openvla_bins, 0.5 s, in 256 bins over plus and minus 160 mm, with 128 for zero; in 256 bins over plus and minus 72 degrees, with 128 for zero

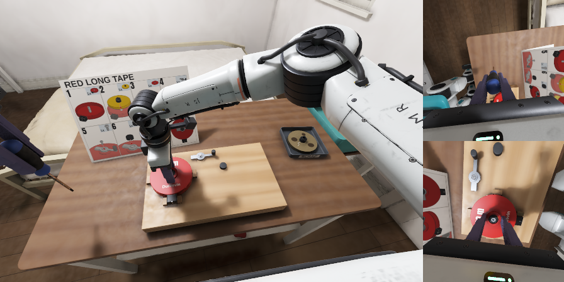R -131 100 553, 0 64 77, 16 76 -63, 43. L -378 42 359, 0 64 76, -19 -75 63, 29. Base. Head -8 50. Camera 1347, 0 -64 -77

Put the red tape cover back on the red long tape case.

128 129 129 128 128 128 112 128 128 128 128 128 128 42 128 128 128 128 128
